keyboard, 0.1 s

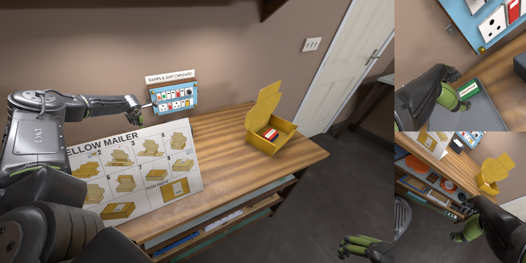R 362 460 55, 0 100 2, -32 -2 95, 63, tips 15 8 125, 21 86 125, 4 86 125, -13 86 121, -27 88 109. L -304 514 648, -3 100 -1, 41 0 -91, 66, tips 15 -6 124, 21 -88 125, 4 -87 125, -13 -88 122, -28 -90 109. Base. Head 31 40. Camera 591, 0 64 76, 100 0 0

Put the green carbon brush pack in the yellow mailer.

L> f11 x1
